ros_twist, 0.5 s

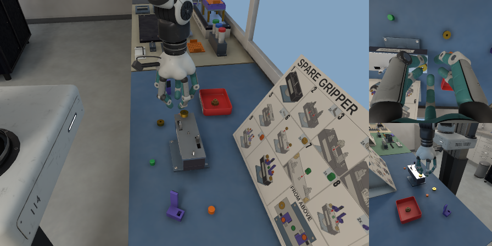R 374 347 129, 0 0 -100, 71 70 0, 34, tips 0 -25 146, 24 -8 146, 15 20 147, -15 21 146, -24 -8 147. Camera 364 -261 548, 4 77 -64, 100 -6 0

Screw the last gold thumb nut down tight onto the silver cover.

twist: {linear: {x: -0.078, y: 0.064, z: -0.089}, angular: {x: 0.00, y: 0.00, z: 1.60}}
gripper: {position: 0.034}
thumb: {thumb_x: 0.000, thumb_y: 0.000, thumb_z: 0.000}
index: {index_x: 0.000, index_y: 0.000, index_z: 0.000}
middle: {middle_x: 0.000, middle_y: 0.000, middle_z: 0.000}
ring: {ring_x: 0.000, ring_y: 0.000, ring_z: 0.000}
little: {little_x: 0.000, little_y: 0.000, little_z: 0.000}
